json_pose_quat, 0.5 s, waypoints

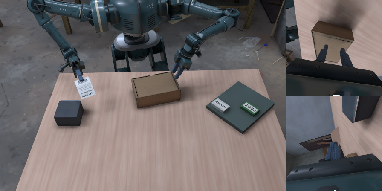R 344 -364 943, 96 22 -14, -14 -1 -99, 0. L 404 126 919, 0 -41 -91, 100 1 0, 40. Base. Camera 1448 -194 1896, -69 9 -72, 20 98 -6
{"right": {"position": [0.344, -0.364, 0.943], "rotation": [0.515, -0.587, 0.477, -0.403], "gripper": 0.000}, "left": {"position": [0.404, 0.126, 0.919], "rotation": [0.146, 0.689, 0.695, -0.147], "gripper": 0.040}, "base": [0.000, 0.000, 0.000]}

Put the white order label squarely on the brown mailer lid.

{"right": {"position": [0.368, -0.218, 0.937], "rotation": [0.609, -0.706, 0.279, -0.231]}, "left": {"position": [0.404, 0.126, 0.918]}}
